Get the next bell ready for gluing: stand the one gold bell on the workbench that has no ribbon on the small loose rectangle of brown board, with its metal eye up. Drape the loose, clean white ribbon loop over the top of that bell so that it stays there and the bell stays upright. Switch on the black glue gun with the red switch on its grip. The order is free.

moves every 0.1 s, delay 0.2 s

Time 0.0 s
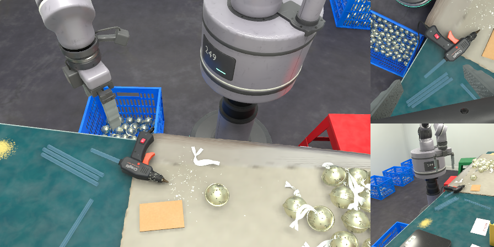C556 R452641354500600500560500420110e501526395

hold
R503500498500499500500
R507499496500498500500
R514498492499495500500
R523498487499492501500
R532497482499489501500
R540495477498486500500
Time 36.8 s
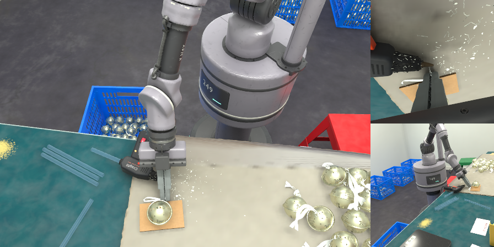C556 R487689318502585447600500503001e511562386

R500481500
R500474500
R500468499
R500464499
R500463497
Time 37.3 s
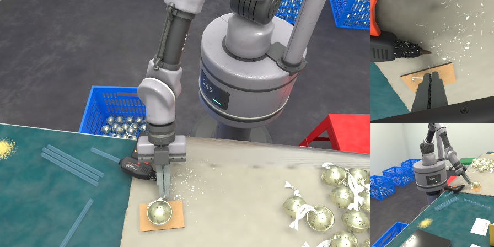C556 R487680317501585447600500503002e514557390

R500464494
R501467490
R501475485
R500485482
R500493484
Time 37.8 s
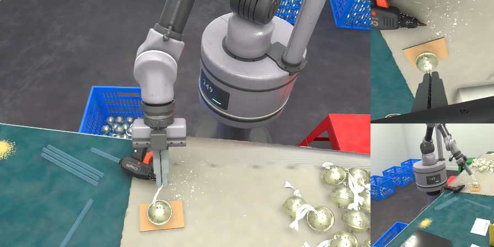C556 R487660314501585447600500503002e522549398

R501498489
R501500493
R500501496
hold
hold
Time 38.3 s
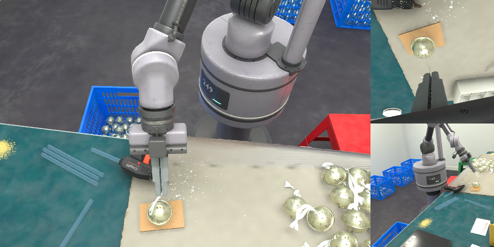C556 R488656307502585448600500503002e522550396

hold
hold
R500500500499501499500
R500501500498502499500
R500502500497503497500
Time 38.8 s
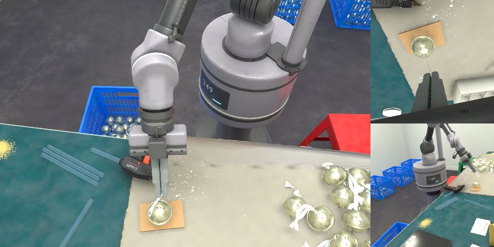C556 R488656307502585447600500503002e522550395

R501503499495505496500
R503504499493507494500
R504505499492509493500
R503505499491510493500
R502505500491510493500
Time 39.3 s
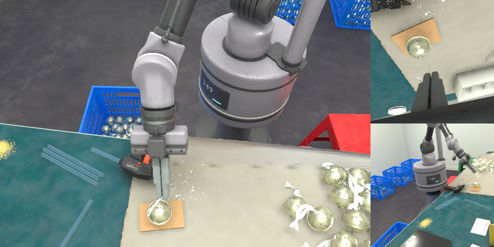C556 R489658307503580440599492493002e521550396

R502505500491510492500
R502506499491511492500
R502506499491511492500
R502505500491510492500
R501504500490510493500
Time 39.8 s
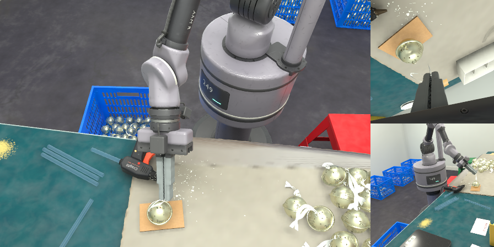C556 R490661306500570428595477478002e519551395

R501505499490510493500
R501506499491510493500
R501505500491510493500
R501507501492509493500
R501508501493508494500
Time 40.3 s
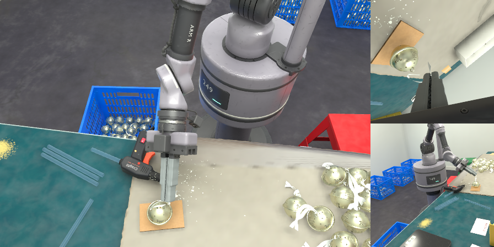C556 R491664306494555417584457465002e517555392

R500507501495506496500
R500505501497504497500
R499503501498502498500
R500502500499501499500
R500501500499501500500
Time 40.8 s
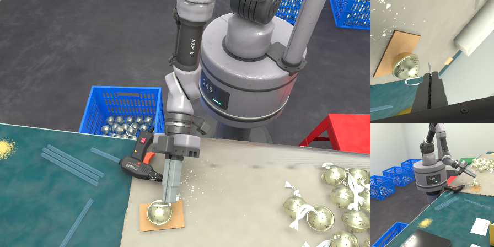C556 R491667307488547413575447461002e514559387

hold
hold
R500499500
R499497499
R498494497
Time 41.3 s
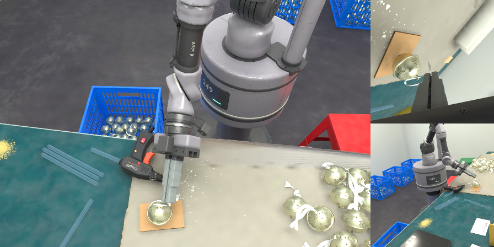C556 R491668307487546412575446461002e514560386

R498494495
R498497493
R499500492
R500505494
R500508497
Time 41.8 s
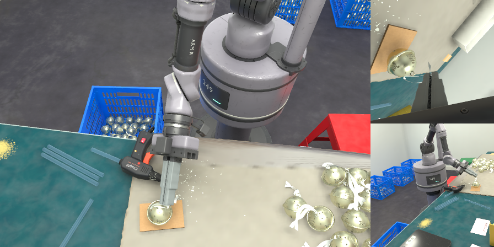C556 R490666304487546412575446461002e515559387

R499508500
R499507504
R499505507
R499503507
R499501505
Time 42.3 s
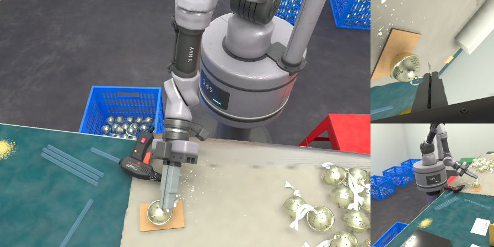C556 R489669304487546412575446461002e513562385

R499500503
R500500502
hold
hold
hold
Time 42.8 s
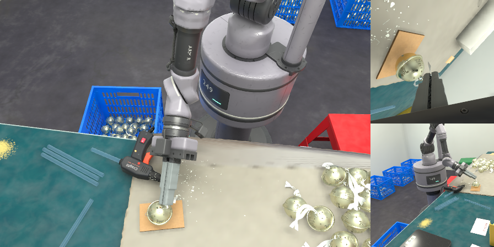C556 R489670306487546412575446461002e512562385

R498501501
R497501501
R495502502
R494503502
R495502501
R497501500
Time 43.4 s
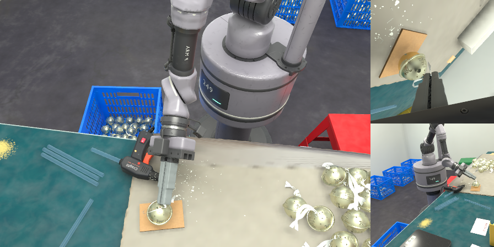C556 R487671307487546412575446461002e511563386

hold
hold
hold
R500500500500500500511
hold
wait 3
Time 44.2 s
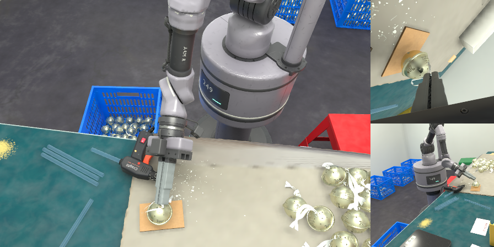C556 R486671307487546412575446461002e510563386

hold
R500500501
R500498502
R499496504
R499495507
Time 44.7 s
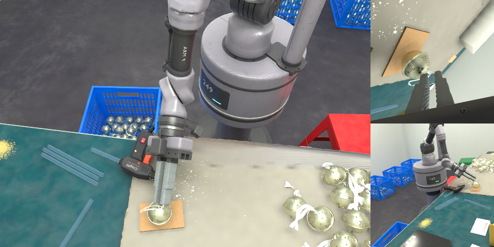C556 R486671308487546412575446461013e510563386

R500493508
R500492508
R500490509
R501486512
R502481514500500500540
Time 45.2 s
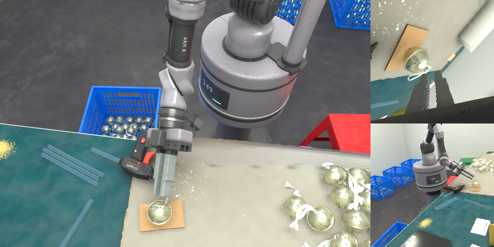C556 R486667311487546412575446461013e510560389

R502475514500500500540
R502470513500500500540
R502468511500499500540
R501469509500499500540
R500474507500500500540
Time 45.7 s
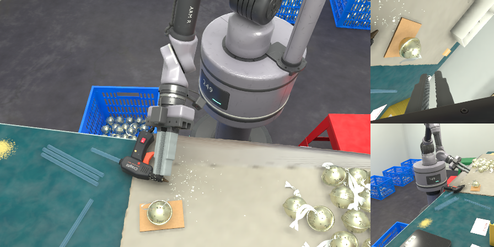C556 R487656318487546412575446460013e516550400

R501480505500500499540
R501486502500500500540
R500491501500500500540
R500496501500500500540
R499499500500500500524
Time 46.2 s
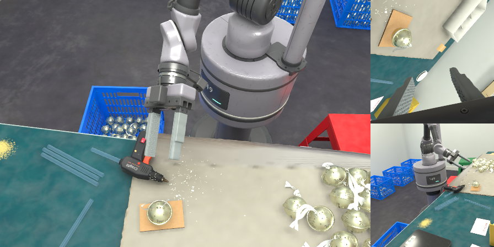C556 R488643322487547412575446460065e525542411

hold
R500500500
hold
hold
hold
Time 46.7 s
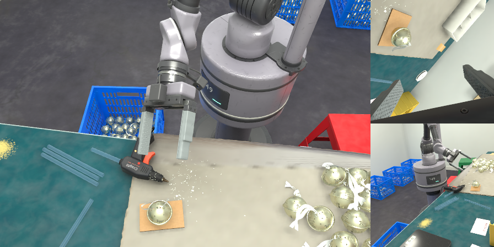C556 R487642322487547412575446460110e525542411

hold
hold
hold
hold
hold
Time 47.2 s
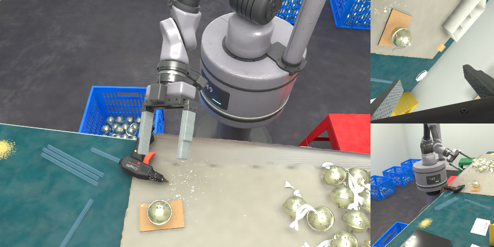C556 R487642322487547412575446461110e525542411

hold
hold
hold
hold
hold
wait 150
done
